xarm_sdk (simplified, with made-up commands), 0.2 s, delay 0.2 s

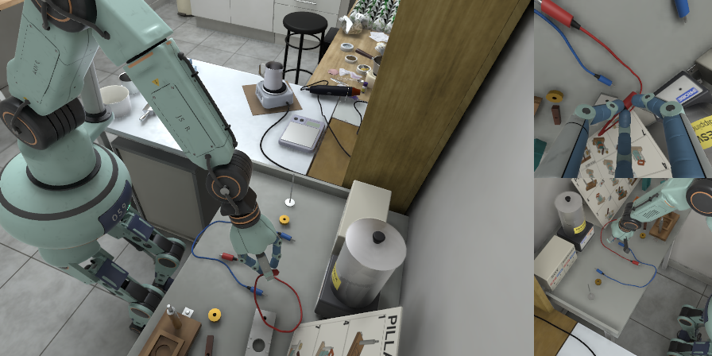R 505 -124 87, 34 -17 -93, 94 7 33, 12, tips 0 -7 145, 19 12 147, -9 8 145. Base. Camera 563 -449 745, -14 66 -74, 97 24 4
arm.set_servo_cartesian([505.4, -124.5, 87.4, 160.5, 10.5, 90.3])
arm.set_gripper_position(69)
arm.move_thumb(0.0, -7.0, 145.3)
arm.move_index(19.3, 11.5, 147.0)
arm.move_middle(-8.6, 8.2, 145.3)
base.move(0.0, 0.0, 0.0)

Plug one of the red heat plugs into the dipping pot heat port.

arm.set_servo_cartesian([517.5, -118.4, 82.1, 153.2, 1.8, 76.2])
arm.set_gripper_position(0)
arm.move_thumb(0.0, -2.3, 142.9)
arm.move_index(18.6, 11.1, 146.9)
arm.move_middle(-2.0, 0.4, 140.4)
